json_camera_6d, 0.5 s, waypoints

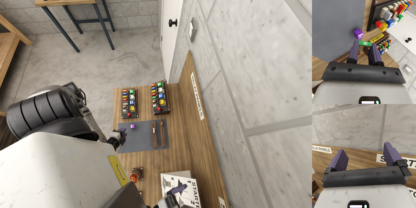R 117 341 419, 83 -53 -20, 38 79 -48, 94. L -208 179 787, 25 -34 90, -1 -94 -35, 28. Base. Head 56 69. Camera 907, 0 -36 -93
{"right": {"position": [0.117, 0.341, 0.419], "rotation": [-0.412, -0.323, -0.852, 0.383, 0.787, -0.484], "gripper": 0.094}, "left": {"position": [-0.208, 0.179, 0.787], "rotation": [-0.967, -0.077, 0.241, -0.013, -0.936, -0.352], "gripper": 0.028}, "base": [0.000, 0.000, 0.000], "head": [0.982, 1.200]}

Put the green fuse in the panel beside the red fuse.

{"right": {"position": [0.117, 0.341, 0.419], "rotation": [-0.412, -0.323, -0.852, 0.382, 0.787, -0.484], "gripper": 0.094}, "left": {"position": [-0.220, 0.069, 0.824], "rotation": [-0.667, -0.704, -0.246, 0.742, -0.596, -0.306], "gripper": 0.022}, "base": [0.000, 0.000, 0.000], "head": [0.980, 1.200]}
